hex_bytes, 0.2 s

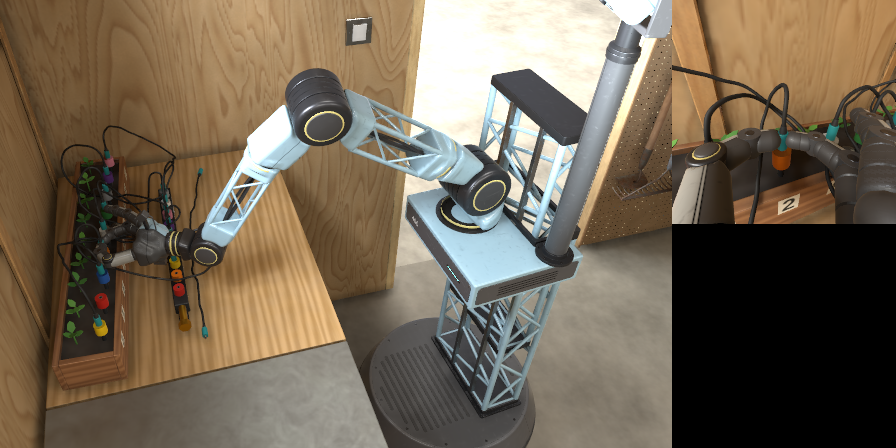R -556 1043 1109, -99 11 10, 11 1 99, 4, tips 0 -16 158, 30 95 176, 0 12 160, -30 94 177. Base. Camera 2073, 1 66 75, 100 -2 0

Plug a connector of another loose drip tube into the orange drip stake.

7A4803805800800800FFF800800800800800800800800800800800800800800800
